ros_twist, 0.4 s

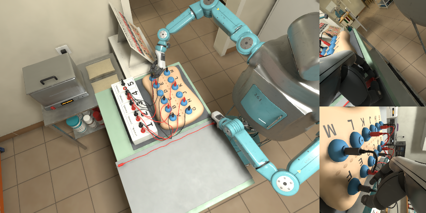R 434 -528 957, 65 -14 -75, 19 98 -2, 17, tips 15 24 124, 15 70 126, 6 44 73. L 296 -98 854, 0 0 -100, 16 99 0, 1, tips 18 -34 106, 20 -57 107, 7 -44 67. Base. Camera 757 87 1896, -22 -39 -89, -83 56 -3

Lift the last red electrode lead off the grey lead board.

right_twist: {linear: {x: -0.024, y: 0.004, z: 0.100}, angular: {x: 0.00, y: 0.00, z: 0.00}}
right_gripper: {position: 0.017}
right_thumb: {thumb_x: 0.000, thumb_y: 0.000, thumb_z: 0.000}
right_index: {index_x: 0.000, index_y: 0.000, index_z: 0.000}
right_middle: {middle_x: 0.000, middle_y: 0.000, middle_z: 0.000}
left_twist: {linear: {x: 0.000, y: 0.000, z: 0.029}, angular: {x: 0.00, y: 0.00, z: 0.00}}
left_gripper: {position: 0.000}
left_thumb: {thumb_x: 0.000, thumb_y: 0.000, thumb_z: 0.000}
left_index: {index_x: 0.000, index_y: 0.000, index_z: 0.000}
left_middle: {middle_x: 0.000, middle_y: 0.000, middle_z: -0.004}
cmd_vel: {linear: {x: 0.000, y: 0.000}, angular: {z: 0.000}}
